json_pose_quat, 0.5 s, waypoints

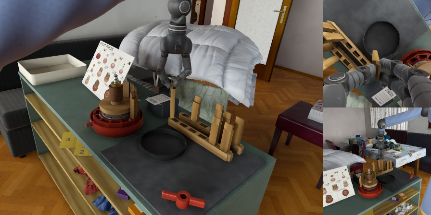R 797 -17 266, 0 1 -100, -76 65 1, 2, tips 0 -12 176, 15 13 177, -15 12 178. Base. Camera 229 -636 600, 57 68 -47, 78 -62 6
{"arm": {"position": [0.797, -0.017, 0.266], "rotation": [0.000, 0.417, -0.909, -0.003], "gripper": 0.002, "thumb": [0.000, -0.012, 0.176], "index": [0.015, 0.013, 0.177], "middle": [-0.015, 0.012, 0.178]}, "base": [0.000, 0.000, 0.000]}

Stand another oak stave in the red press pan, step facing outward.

{"arm": {"position": [0.709, 0.084, 0.269], "rotation": [0.003, 0.136, -0.991, -0.015], "gripper": 0.000, "thumb": [0.000, 0.016, 0.160], "index": [0.015, -0.009, 0.167], "middle": [-0.015, -0.012, 0.167]}}
